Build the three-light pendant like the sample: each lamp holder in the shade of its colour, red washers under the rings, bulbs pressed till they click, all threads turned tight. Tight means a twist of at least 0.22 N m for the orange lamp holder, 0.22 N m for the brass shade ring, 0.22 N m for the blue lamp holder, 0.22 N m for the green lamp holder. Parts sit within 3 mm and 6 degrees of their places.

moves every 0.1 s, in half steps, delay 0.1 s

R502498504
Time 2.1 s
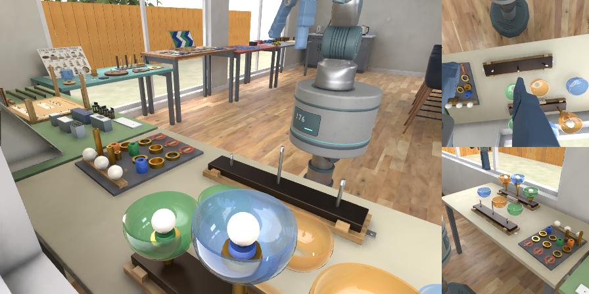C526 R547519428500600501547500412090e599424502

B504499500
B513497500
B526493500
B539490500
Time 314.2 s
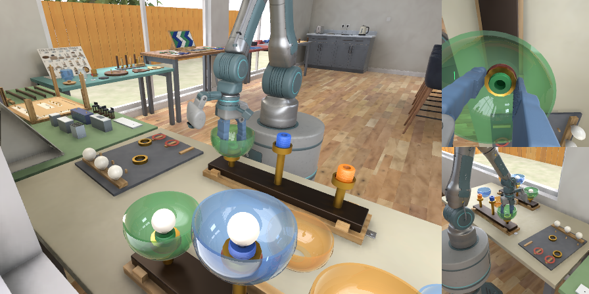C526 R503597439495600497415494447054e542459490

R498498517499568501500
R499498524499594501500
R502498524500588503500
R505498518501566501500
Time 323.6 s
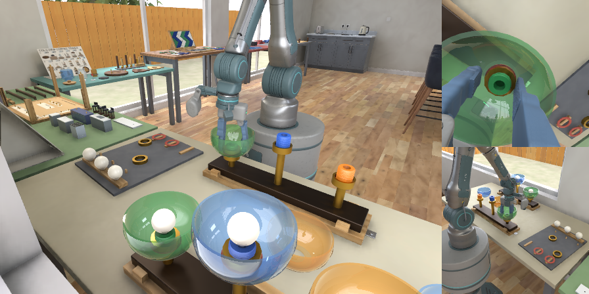C526 R502598445494600502404494527061e542458491

R498488496500474500500
R497492489500448500500
R498494482499420501500
R504496476499398501500
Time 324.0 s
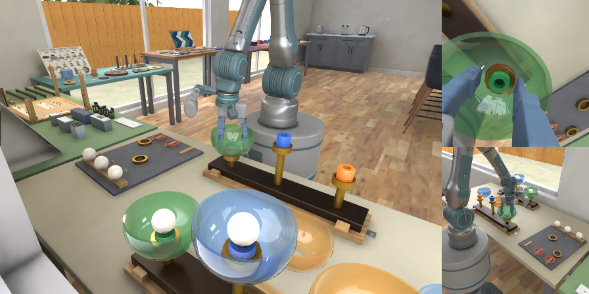C526 R501596443494600500400494500061e542458491

R511498474500390500500
R517498477501388501500
R521498481500388500500
R525498485500388500500
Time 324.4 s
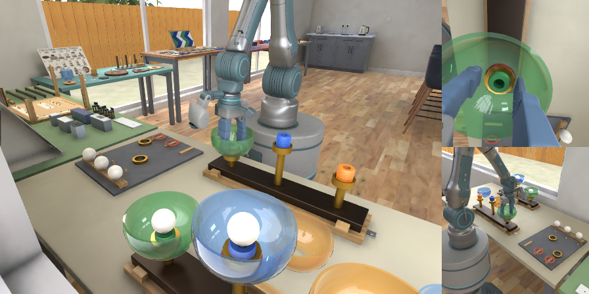C526 R504596437495600496433494426061e542458490

R528498491500388500500
R530498495500388500500
R530498504500388500500
R529498511500388500500
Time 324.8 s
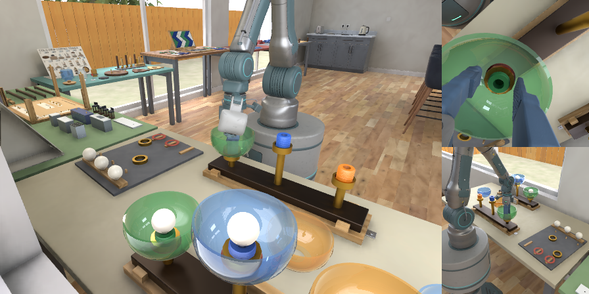C526 R509596435500600494511494401061e543458490

R527498515499388499500
R523498519501388499500
R519498524500388500500
R515498528500388500500
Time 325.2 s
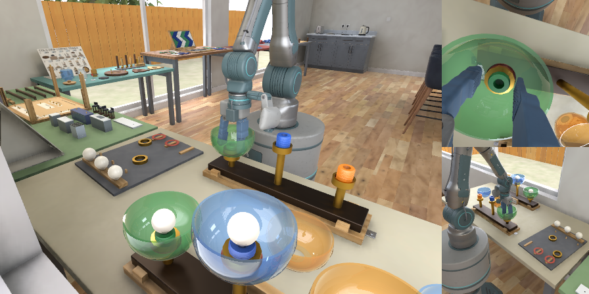C526 R515596439505600496582494442061e545458491

R509498531501388501500
R502498530503388500500
R496498530503388500500
R489498529501388501500
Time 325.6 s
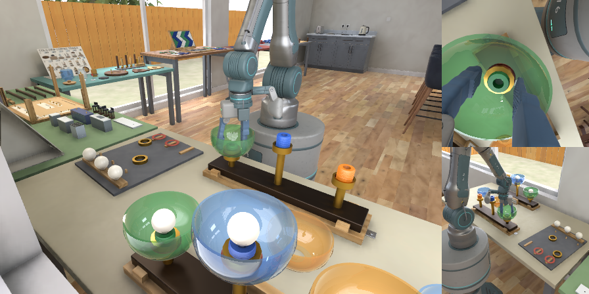C526 R516596445506600501597494523061e545457493

R485500527500388500500
R481502523501392501500
R480504515501410501500
R483504506501432501500
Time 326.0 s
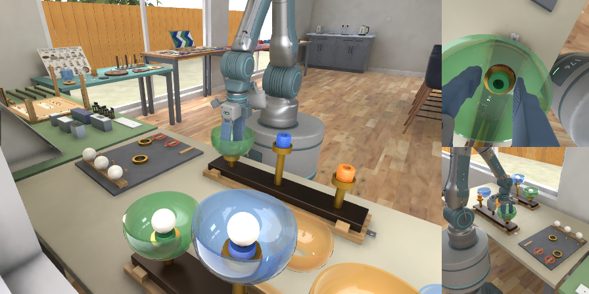C526 R512597449503600505549494587061e545457494

R490502502501464501500
hold
R501496501500498500500
hold
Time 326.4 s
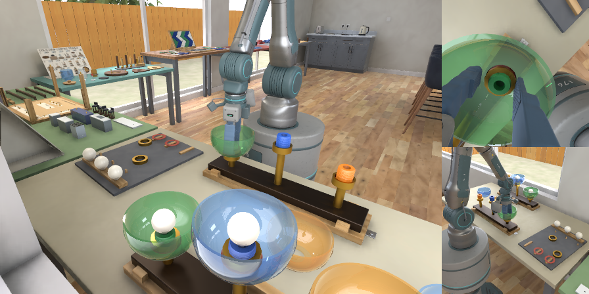C526 R510598450502600506528493596061e544458492

hold
R501498501499502501484
hold
R501498501500500500500
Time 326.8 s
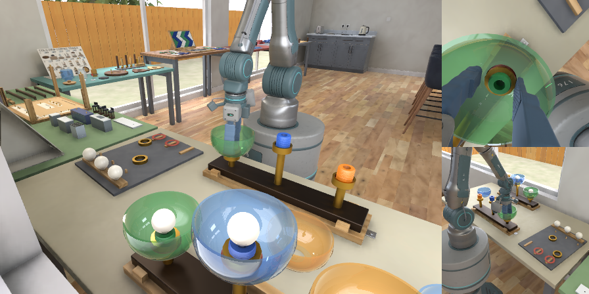C526 R511597450501600506528494596059e544458493

hold
R501498501500504500500
R506498500500526500500
R513500495500554500500
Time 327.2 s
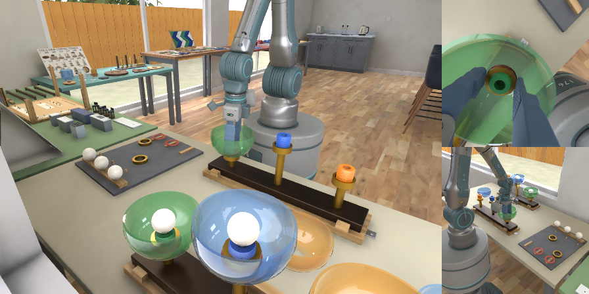C526 R511597450502600506531494595054e544457493

R517500491500582500500
R518500484499602499500
R515500481497610497500
R511500477497614497500
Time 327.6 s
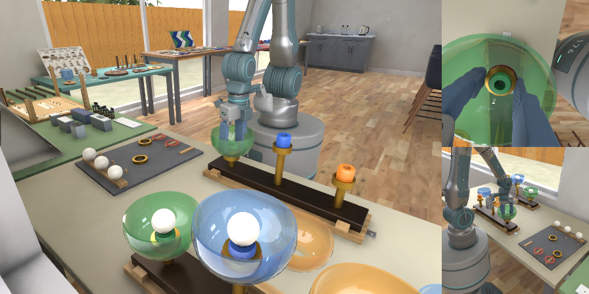C526 R514597447504600504582494557054e545458492

R507500476499614499500
R501500476499608499500
R498498482496582499500
R497498489496554499500
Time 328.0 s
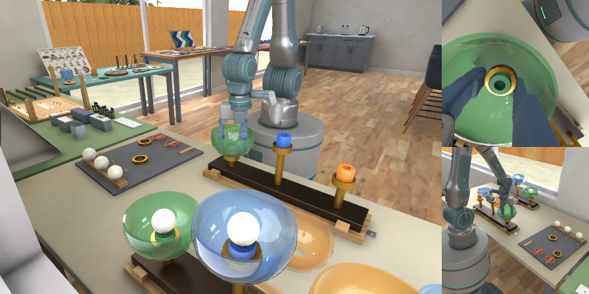C526 R515598442506600500598494480054e544458491

R497498494497540500500
R497498494499538499500
R497498494499538499500
R494498494499542499500
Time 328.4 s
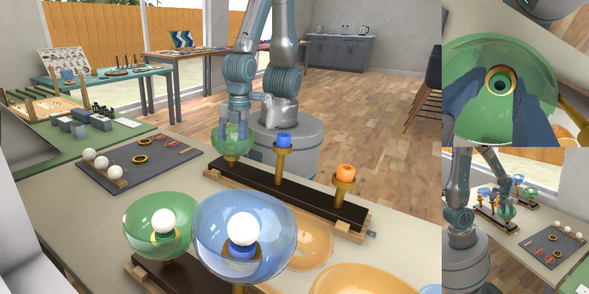C526 R514598439505600497587495450054e544458490

R490498490499568499500
R484498488497596500500
R479498491497610500500
R476498493497612500500
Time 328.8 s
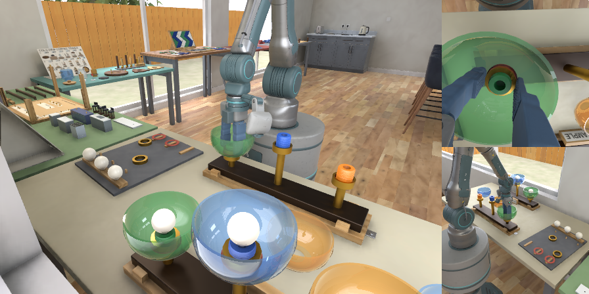C526 R512598437503600495545495411054e543458489

R475498501497612500500
R476498505496610502500
R480498509496592502500
R487498510497570503500
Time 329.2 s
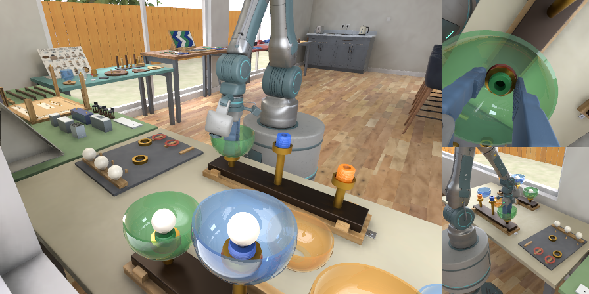C526 R506598436498600495465495406054e542459488

R492498509497546503500
R496498507497528503500
R497498506497520503500
R499498504497518503500
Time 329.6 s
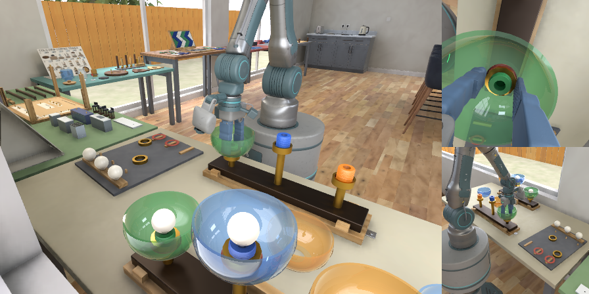C526 R504598438497600496437495422054e542459489

R499498504499518501500
R499498504499516501500
R499498504499514501500
R500498506499512501500
